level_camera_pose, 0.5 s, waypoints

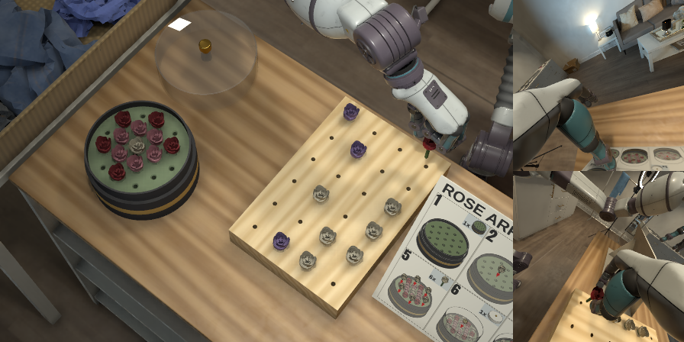R 281 1276 712, 0 100 -1, 75 -1 -66, 14, tips 22 34 153, 23 82 154, 9 54 83. L 388 1146 290, 0 100 0, 30 0 95, 119, tips 21 13 152, 30 -130 154, 6 -130 154. Camera 1441, -2 89 45, 100 3 0
R570819428500600499575499434014t500500500i500500500m500500500 L597787322500600500530500595119t500500500i500500500m500500500

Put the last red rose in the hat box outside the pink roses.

R547810427500600499545499411000t501509498i501491498m500502495
